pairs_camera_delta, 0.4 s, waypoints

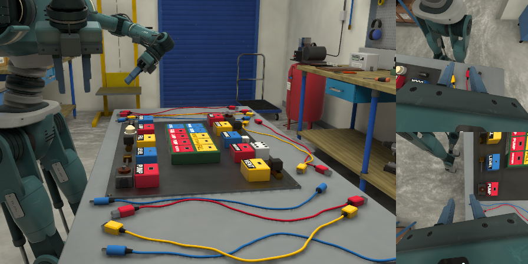R -243 -91 708, -10 84 54, 95 -9 31, 36. L -269 -199 1390, -67 74 -11, -17 0 99, 36. Base. Camera 336, 0 -96 -27

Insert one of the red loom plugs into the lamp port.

R: position x=+0 y=-1 z=+0 | L: position x=-13 y=+19 z=+3 rotation rx=+3.6 ry=+8.2 rz=+8.3 | base forward=+0 left=+0 turn_left=+0.0
